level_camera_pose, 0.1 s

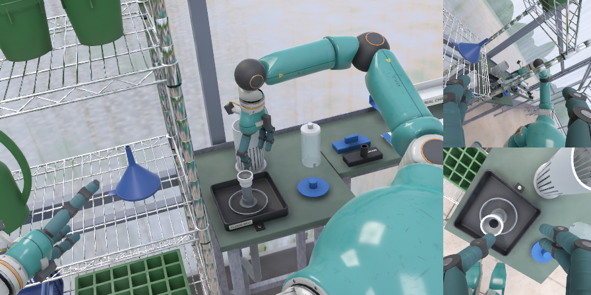R -1 716 1025, -2 99 10, 59 -7 81, 63, tips 0 -40 145, 12 40 147, -12 40 147. L -311 527 630, 43 10 90, 55 -81 -17, 126, tips 0 75 145, 12 -74 147, -12 -74 147. Base. Camera 858, -7 55 83, 99 12 0
R500679506498599510559493581063t500500500i500500500m500500500 L422632408543510590555419483126t500500500i500500500m500500500 B500500500

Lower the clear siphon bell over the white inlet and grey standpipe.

R509677514495599515567492574064t500499500m500501500 L422632408543510590556419483126
